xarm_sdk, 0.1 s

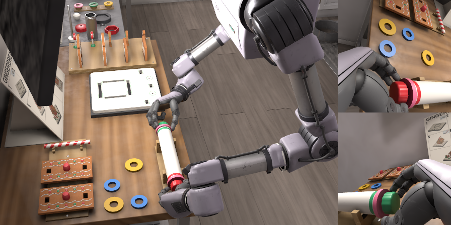R 203 -181 914, 21 84 -49, 94 -5 32, 43, tips 14 18 124, 23 76 125, 5 76 125, -11 40 65, -27 38 58. L 228 106 916, -32 -84 -43, -84 5 53, 42, tips 15 -18 124, 23 -76 126, 5 -75 125, -11 -41 65, -27 -38 59. Base. Camera 459 1032 1926, -17 -77 -61, -98 22 0
right.set_servo_cartesian([203.3, -180.8, 914.3, 146.7, -53.8, 114.9])
right.set_gripper_position(379)
right.move_thumb(14.4, 17.7, 124.3)
right.move_index(23.1, 75.6, 125.4)
right.move_middle(5.0, 75.5, 125.0)
right.move_ring(-11.4, 40.4, 65.0)
right.move_little(-27.1, 37.7, 58.2)
left.set_servo_cartesian([227.7, 105.6, 916.2, 129.0, -46.6, -51.6])
left.set_gripper_position(373)
left.move_thumb(15.1, -18.3, 124.0)
left.move_index(23.1, -75.7, 125.5)
left.move_middle(5.0, -75.3, 125.1)
left.move_ring(-11.4, -40.7, 65.1)
left.move_little(-27.1, -37.8, 58.9)
base.move(0.0, 0.0, 0.0)

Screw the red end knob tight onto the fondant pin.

right.set_servo_cartesian([203.6, -181.4, 913.7, 123.7, -42.6, 132.2])
right.set_gripper_position(378)
right.move_thumb(14.5, 17.7, 124.3)
right.move_index(23.1, 75.1, 125.3)
right.move_middle(5.0, 75.5, 124.9)
right.move_ring(-11.6, 40.4, 64.7)
right.move_little(-27.4, 37.9, 57.9)
left.set_servo_cartesian([227.7, 106.3, 915.0, 112.4, -32.8, -41.4])
left.set_gripper_position(375)
left.move_thumb(15.2, -18.6, 124.0)
left.move_index(23.2, -75.5, 125.6)
left.move_middle(5.0, -76.3, 125.1)
left.move_ring(-11.4, -39.9, 65.7)
left.move_little(-27.2, -37.9, 59.2)
base.move(0.1, 0.0, 0.0)
